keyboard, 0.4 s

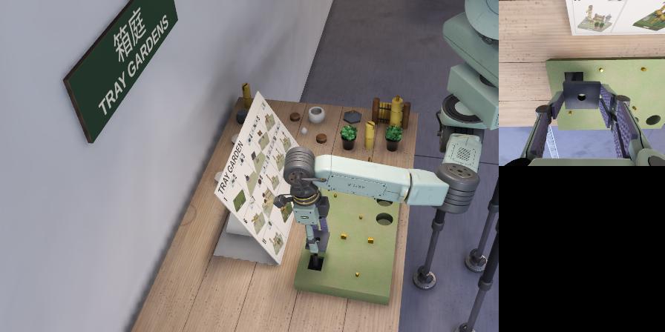R 63 1111 875, 14 99 -3, 28 -1 96, 59. Base. Camera 2091, -7 69 72, 100 10 0

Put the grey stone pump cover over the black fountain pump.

> a4 f17 s13 q1 x9
